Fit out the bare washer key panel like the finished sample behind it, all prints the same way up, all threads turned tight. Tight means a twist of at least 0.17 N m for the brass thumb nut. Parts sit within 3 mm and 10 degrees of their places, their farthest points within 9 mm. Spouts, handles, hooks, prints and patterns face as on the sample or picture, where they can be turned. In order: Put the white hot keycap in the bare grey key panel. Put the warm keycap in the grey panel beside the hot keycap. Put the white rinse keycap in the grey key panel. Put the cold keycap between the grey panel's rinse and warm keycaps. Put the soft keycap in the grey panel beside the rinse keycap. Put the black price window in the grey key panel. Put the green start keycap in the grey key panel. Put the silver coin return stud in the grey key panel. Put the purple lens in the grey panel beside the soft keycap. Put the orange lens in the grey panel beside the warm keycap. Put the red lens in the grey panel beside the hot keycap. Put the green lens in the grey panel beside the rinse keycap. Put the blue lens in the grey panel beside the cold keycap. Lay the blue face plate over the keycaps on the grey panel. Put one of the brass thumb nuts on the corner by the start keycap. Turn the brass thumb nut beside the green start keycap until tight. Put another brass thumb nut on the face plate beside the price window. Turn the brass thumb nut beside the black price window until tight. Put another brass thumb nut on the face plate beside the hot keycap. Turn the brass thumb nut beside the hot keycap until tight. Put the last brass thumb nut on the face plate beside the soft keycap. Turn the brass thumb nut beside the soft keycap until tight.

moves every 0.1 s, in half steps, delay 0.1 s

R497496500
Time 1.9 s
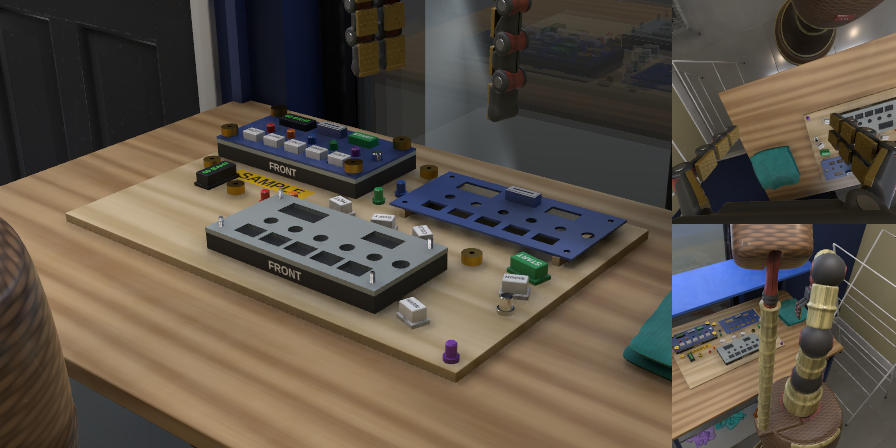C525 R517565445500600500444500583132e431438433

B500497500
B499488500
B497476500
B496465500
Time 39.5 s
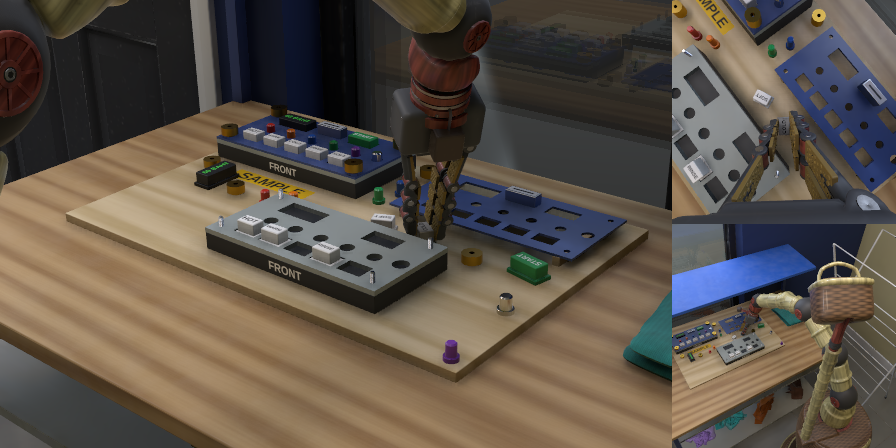C525 R521633543493594534597498526017e472516444

R474450488495436467500
R466464485489412459500
R461482486482398458500
R463490485480394459500
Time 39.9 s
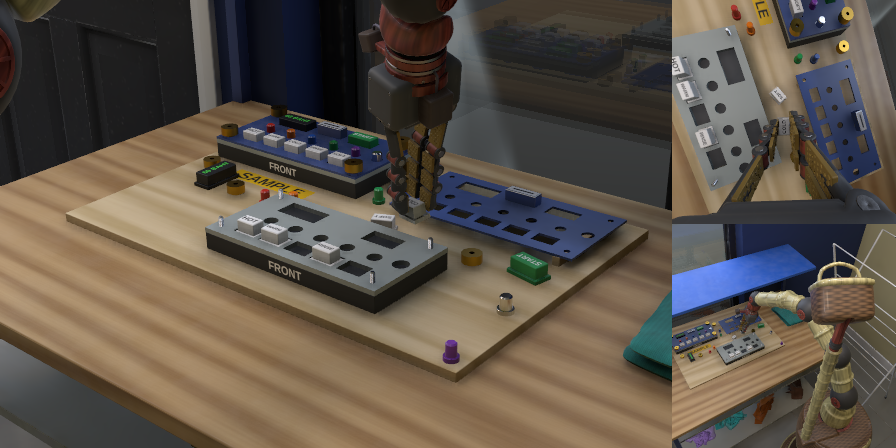C525 R516625541500596528571480568017e464511442

R463494485477394461500
R462494483476394466500
R462496483473394468500
R462496483470394471500
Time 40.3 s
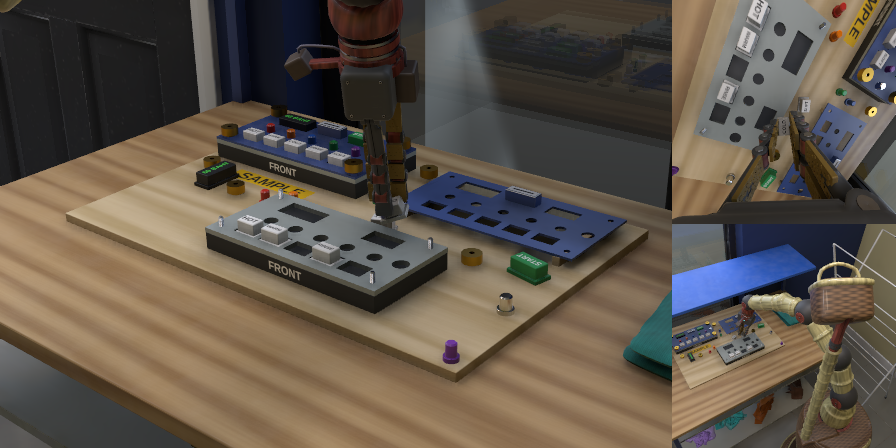C525 R509625538508598518510481598017e459509443

R462496483468394475500
R462494483465394478500
R462496483463394482500
R462496483460394484500
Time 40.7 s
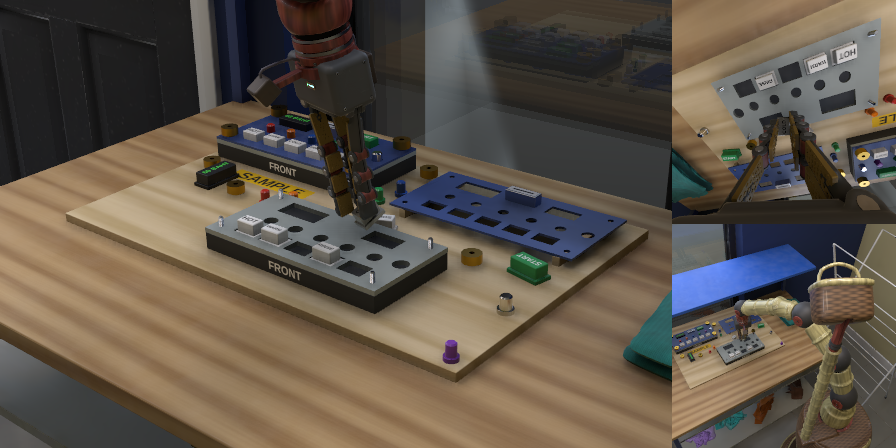C525 R501625535519598505432510573017e451508445

R462498483457394487500
R462498483454396490500
R462498483451398495500
R463498485451398498500
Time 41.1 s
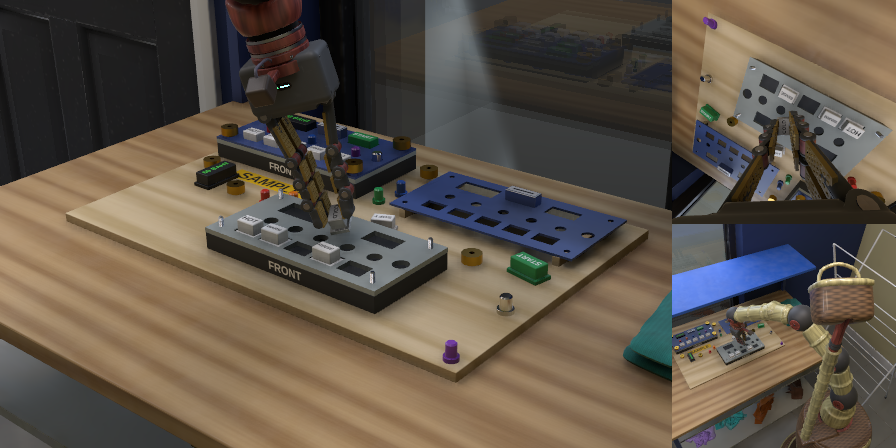C525 R493625532529596493404529503017e446509449

R464498483450402501500
R467498483452412502500
R474496488463434503500
R482498492476456502500
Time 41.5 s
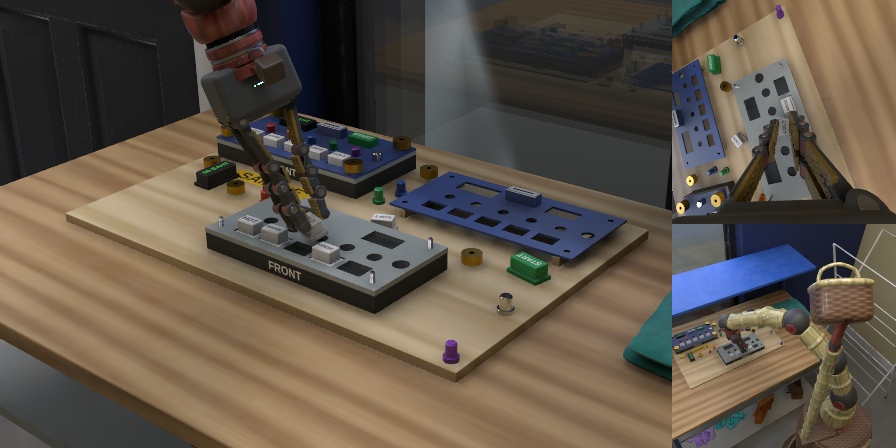C525 R486625529536591482425518436017e441510452

R492498494489478502500
hold
hold
R499506496500498500500
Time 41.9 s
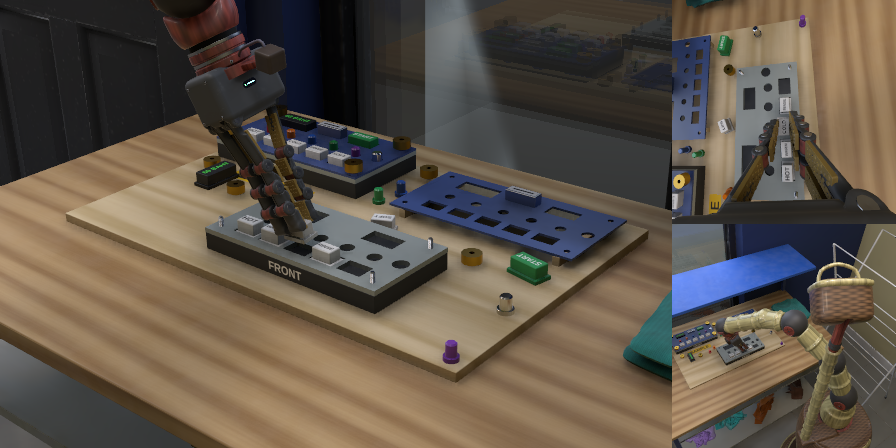C525 R484625529538590481435511425017e440510452

R499514493
R499516493
R500508497
R496502498
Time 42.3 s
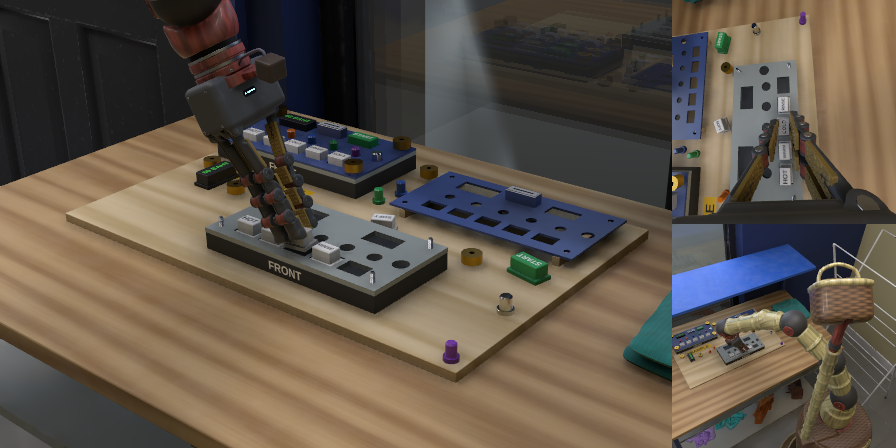C525 R484628528538590481436511424017e441511453

R493500498
R495500497498498504500
R500502497496498511500
R505504496496498517500
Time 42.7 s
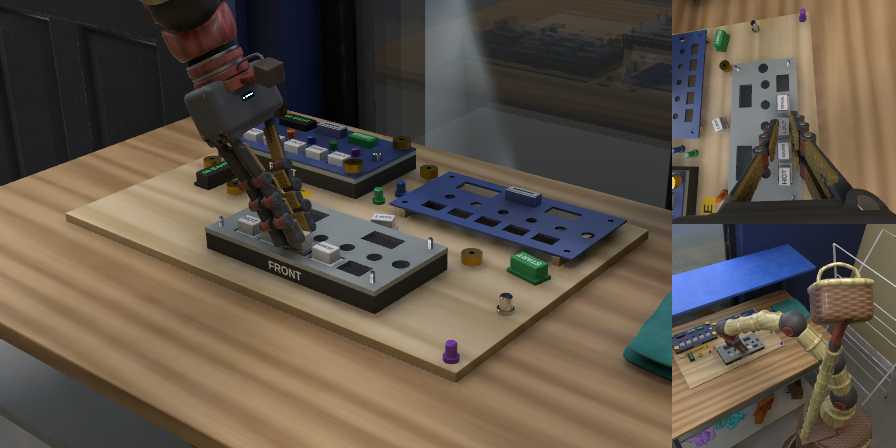C525 R484629528537591481436510424017e441512453

R505504496497500515500
hold
R500498497500500503500
hold
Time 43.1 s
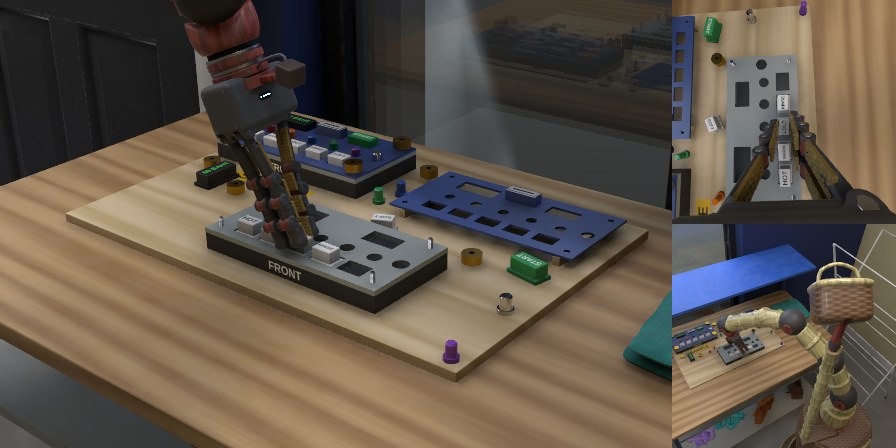C525 R485630528530593479435503424017e443512454

hold
R499498496498500501510
R499498496500500500506
R499498496500500500500
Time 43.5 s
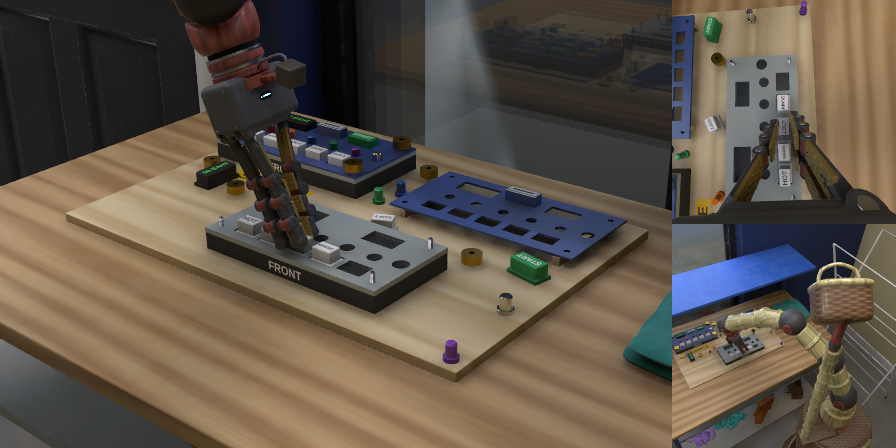C525 R485630528529593479435503424017e444512454

hold
hold
hold
R499494498
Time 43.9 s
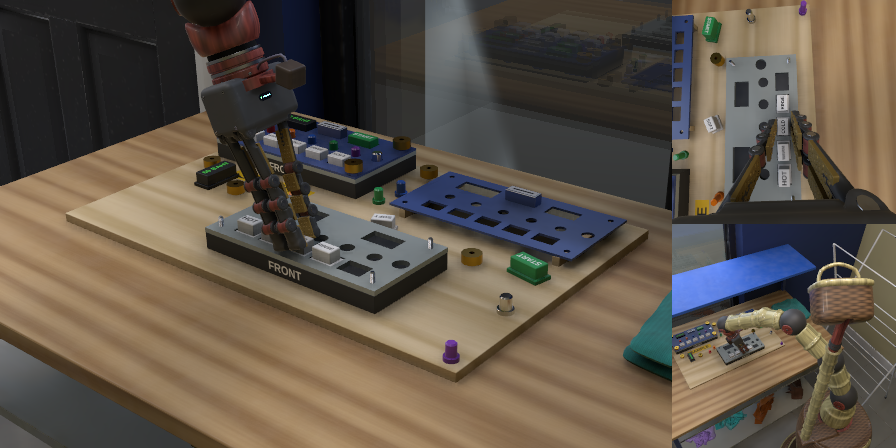C525 R485630528529593479436503424023e444512454

R497488500
R495478504502504499500
R498468513508524493500
R503466521517548486504
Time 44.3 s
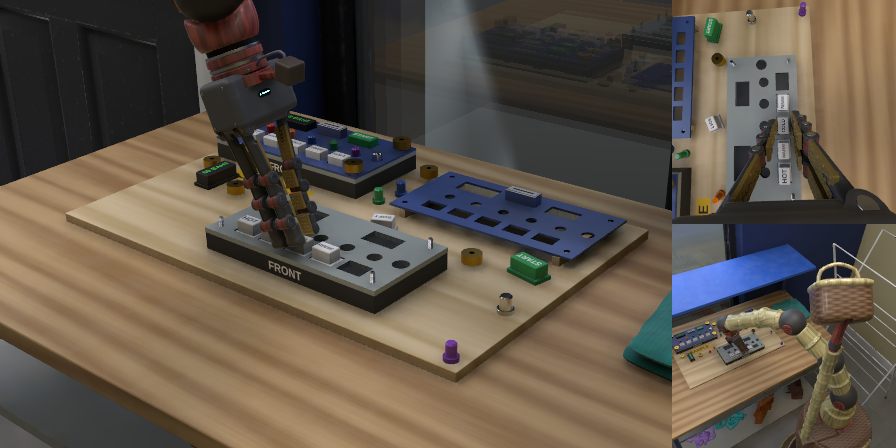C525 R484628529529593479434504425023e443512454

R512474529527574479500
R520486533535590473500
R527492535539598472500
R527496535542600472500
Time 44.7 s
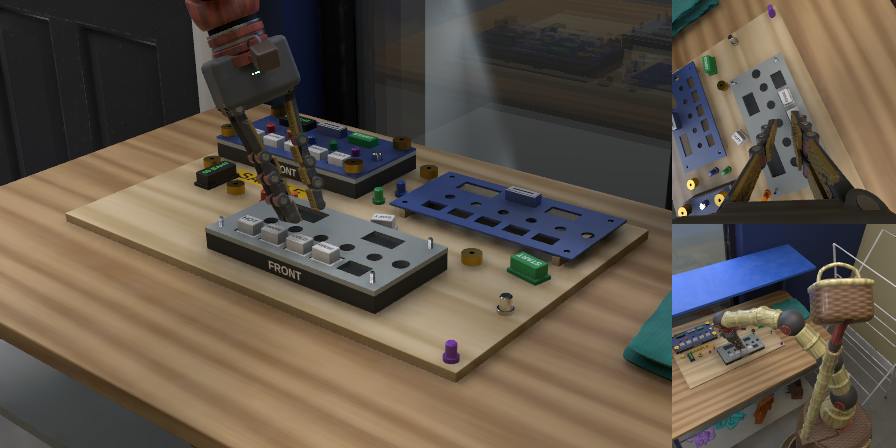C525 R487624535533592480408526471025e444515457

R527496535542602472500
R526498533545602472500
R526496533545600472500
R526496533546598474500
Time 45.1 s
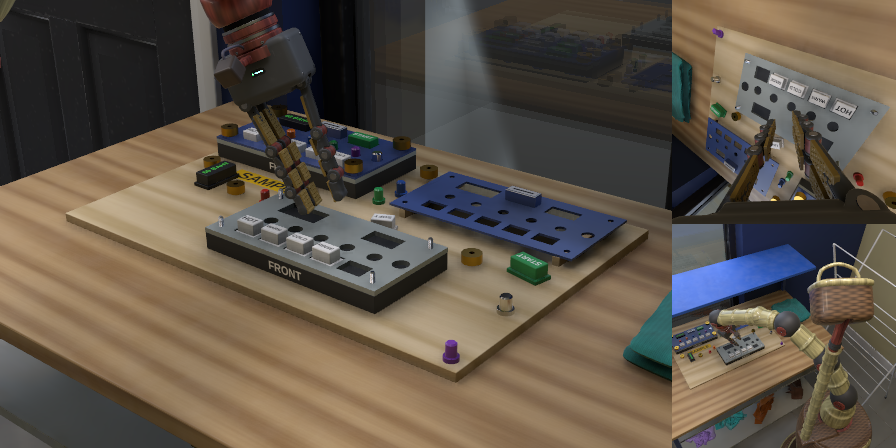C525 R493624543537591482421541545027e445520461

R527496532549598474500
R527498532549600474500
R529498533550600475500
R530504532548594477500
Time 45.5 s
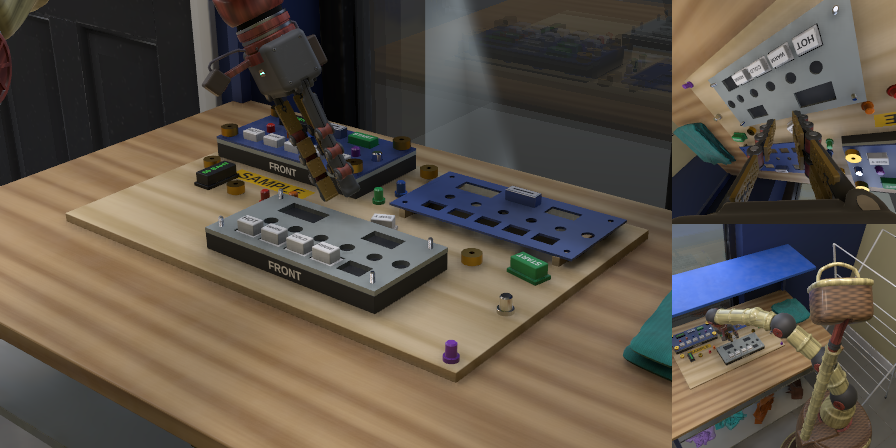C525 R498624550541590484478527594027e447526466

R531518524541578480500
R532528512532556485500
R525528502519530491500
R516520497
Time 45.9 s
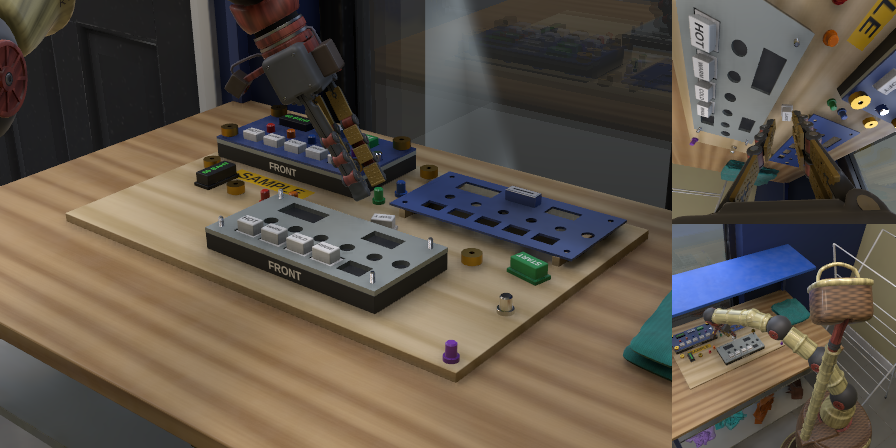C525 R505629555544588485528502596027e449532469

R505508496
R500500497500500500500
R499496496
hold
hold
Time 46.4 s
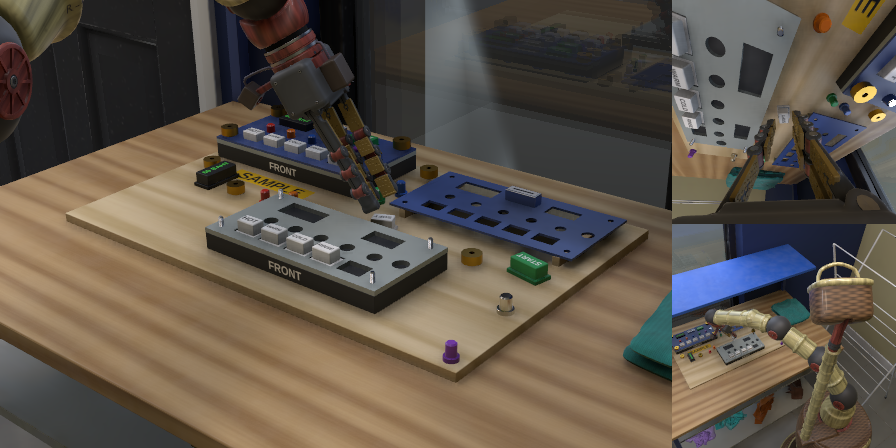C525 R506631555545588485530500595027e450532469

R506510495
R512522492502500499500
R513526491
R509516495500500500484
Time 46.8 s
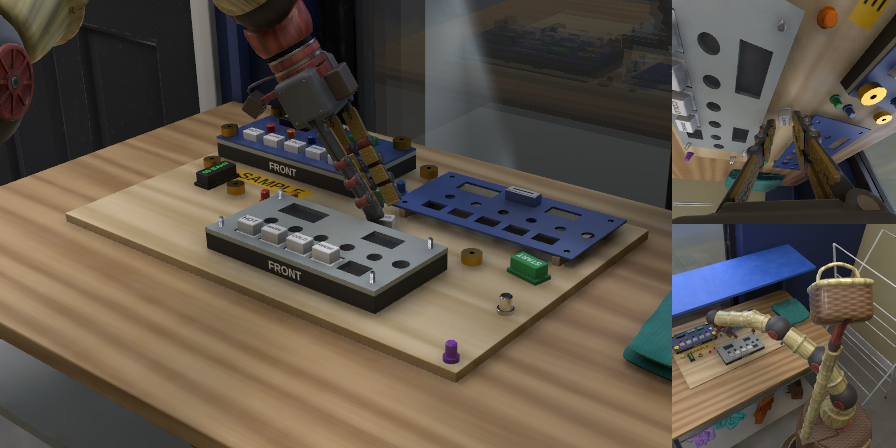C525 R508635554545588486530500595027e451534470

R505504496
Re505504509
hold
hold
